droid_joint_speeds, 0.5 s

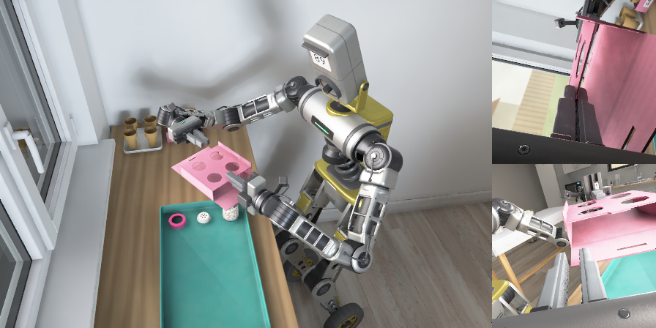R joints 50 33 -19 74 -47 97 -63, 469 -158 276, -25 97 0, 97 25 0, 14. L joints 38 27 -14 108 -80 60 -127, 481 62 301, 26 -96 0, 0 0 -100, 1. Torso joints 406. Base. Camera 881 898 1147, -36 -67 -65, -88 48 0

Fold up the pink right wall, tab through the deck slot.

[0.10, -0.13, -0.09, -0.34, -0.12, 0.09, -0.23, 0.88, 0.00, 0.00, 0.00, 0.00, 0.00, 0.00, 0.00, 1.00, 0.000, 0.000, 0.000, 0.000]
